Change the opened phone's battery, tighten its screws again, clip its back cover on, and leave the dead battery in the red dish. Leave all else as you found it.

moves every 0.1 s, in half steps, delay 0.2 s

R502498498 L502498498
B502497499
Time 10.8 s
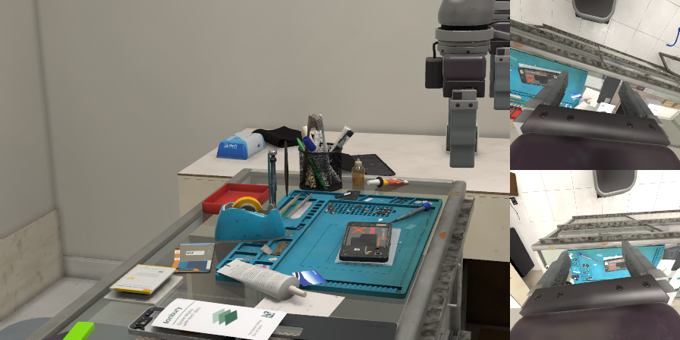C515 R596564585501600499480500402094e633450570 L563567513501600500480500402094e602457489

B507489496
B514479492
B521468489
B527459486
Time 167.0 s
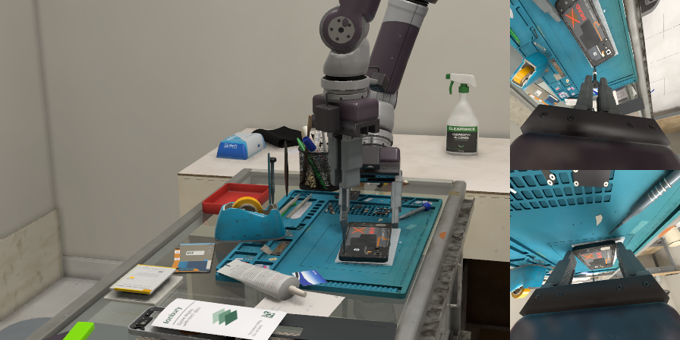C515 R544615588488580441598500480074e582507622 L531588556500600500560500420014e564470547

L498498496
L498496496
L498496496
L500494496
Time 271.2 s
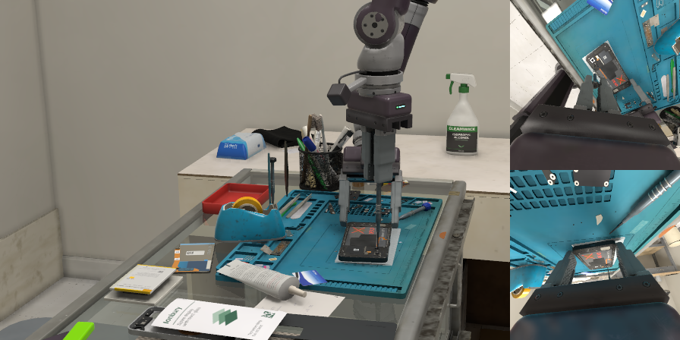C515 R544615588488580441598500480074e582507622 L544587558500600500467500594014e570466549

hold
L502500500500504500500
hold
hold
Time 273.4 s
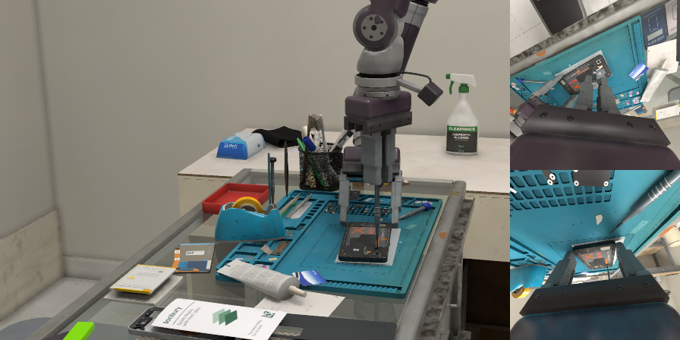C515 R544615588488580441598500480074e582507622 L544588559501600500435500424014e569466550

L502500500502386502500
L502500500500384500500
L502500500500386500500
L502500500500386500500
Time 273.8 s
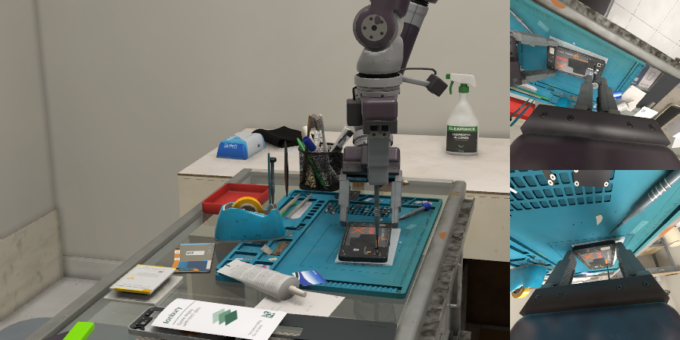C515 R544615588488580441598500480074e582507622 L544588559500600500513500401014e569466550

L502500500500386500500
L502500500500386500500
L502500500500386502500
L502500500500384502500
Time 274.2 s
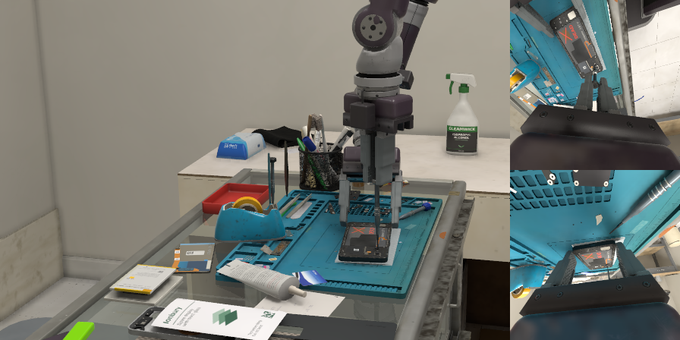C515 R544615588488580441598500480074e582507622 L544588559501600500582499443014e569466550

L502500500500384500500
L502500500502386500500
L502500500500392502500
L502496500500432502500
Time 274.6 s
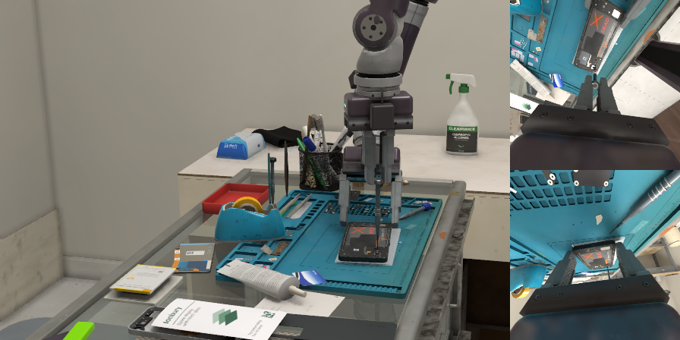C515 R544615588488580441598500480074e582507622 L544588559501600500597499523014e569466549

L502490502500482500500
L502492500500542500500
L502494500500588500500
L502498500500610500500
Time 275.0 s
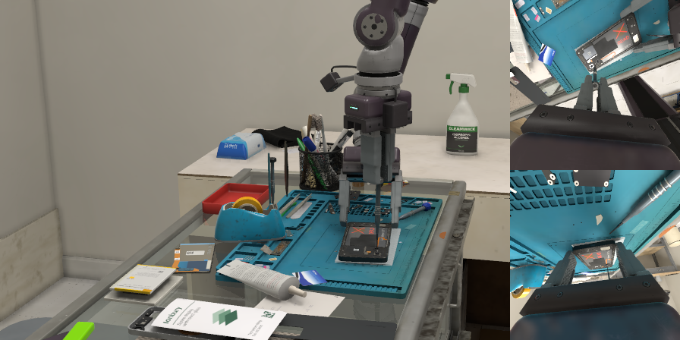C515 R544615588488580441598500480074e582507622 L543587559500600500584500555014e570465549

L502498502500614500500
L504498500500614500500
L504498500500614500500
L502498500500614500500
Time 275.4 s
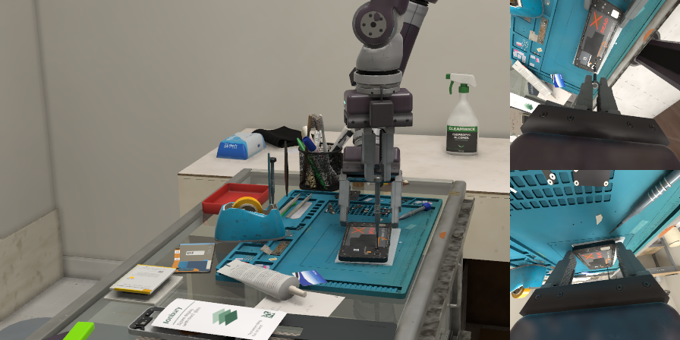C515 R544615588488580441598500480074e582507622 L544587559500600500595500470014e570465549

L502498500500614500500
L502498500500616500500
L504498500500614500500
L502498500500614500500
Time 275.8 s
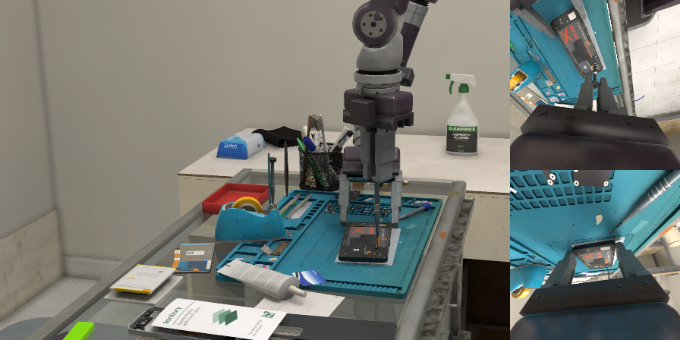C515 R544615588488580441598500480074e582507622 L544587559500600500542500409014e570465549

L502498500500616500500
L502498500500616500500
L504498500500616502500
L502498500500616502500
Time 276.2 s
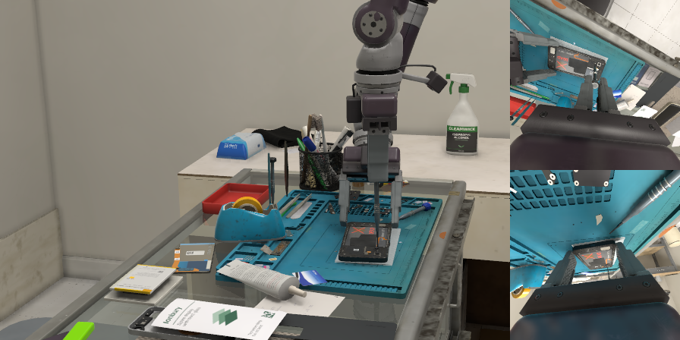C515 R544615588488580441598500480074e582507622 L544586559501600500471500404014e570465549

L502498498500614500500
L502498498500614500500
L502500500500616502500
L502500500500616502500
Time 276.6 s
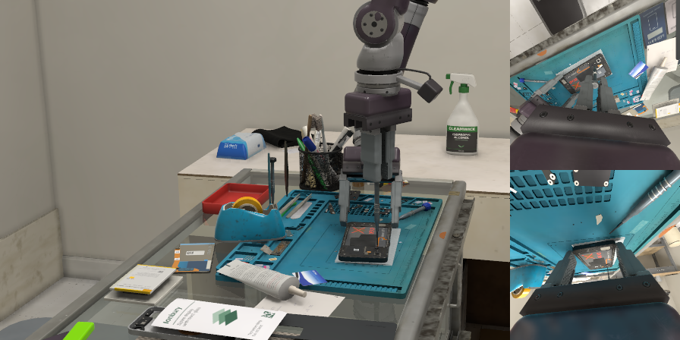C515 R544615588488580441598500480074e582507622 L544586559501600500410501457014e570465549

L502498500500614500500
L502498500500616500500
L502498500500614502500
L504498500500614502500
